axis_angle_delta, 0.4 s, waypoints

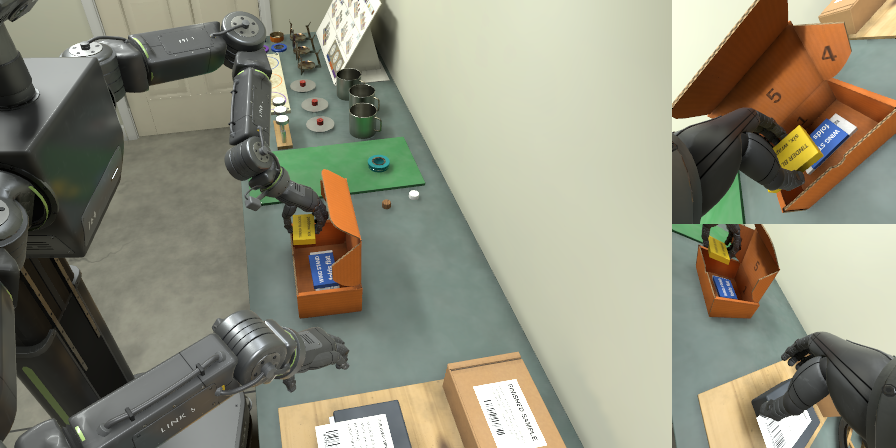R 474 -251 181, 0 0 -100, 73 68 0, 62, tips 12 2 105, 18 76 105, 3 76 105, -11 77 102, -23 78 91. L 446 120 120, -1 0 -100, -100 -4 1, 42, tips 12 -10 105, 18 -65 106, 3 -65 105, -10 -65 102, -23 -60 92. Base. Camera 523 -674 889, -1 72 -69, 100 0 -2

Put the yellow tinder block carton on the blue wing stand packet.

right position: 0.0 0.0 0.0; gripper: 6.2; thumb: 0.0 0.0 0.0; index: 0.0 0.0 0.0; middle: 0.0 0.0 0.0; ring: 0.0 0.0 0.0; little: 0.0 0.0 0.0
left position: 3.8 -3.6 -5.5; rotation: -0.04 -0.12 0.99 2.8; gripper: 2.7; thumb: 0.1 -1.2 -0.1; index: 0.0 0.6 -0.2; middle: 0.0 0.4 -0.1; ring: 0.0 0.1 0.1; little: 0.0 0.0 0.0
base: -0.1 0.0 0.0
